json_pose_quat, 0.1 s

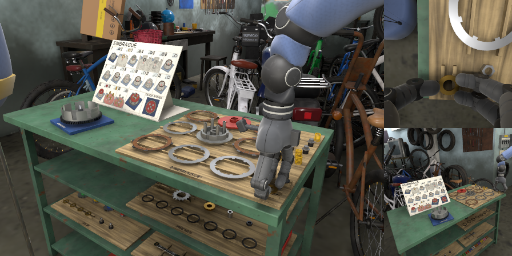R 437 -532 20, 0 -1 -100, 94 -33 1, 23, tips 0 -24 157, 15 21 160, -15 21 160. Base. Camera -171 -511 403, 90 24 -37, 25 -97 0
{"arm": {"position": [0.437, -0.532, 0.020], "rotation": [0.003, 0.816, 0.578, 0.000], "gripper": 0.023, "thumb": [0.000, -0.024, 0.157], "index": [0.015, 0.021, 0.160], "middle": [-0.015, 0.021, 0.160]}, "base": [0.000, 0.000, 0.000]}

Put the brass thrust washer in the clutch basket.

{"arm": {"position": [0.437, -0.531, 0.038], "gripper": 0.019, "thumb": [0.000, -0.023, 0.157], "index": [0.015, 0.019, 0.159], "middle": [-0.015, 0.019, 0.159]}}
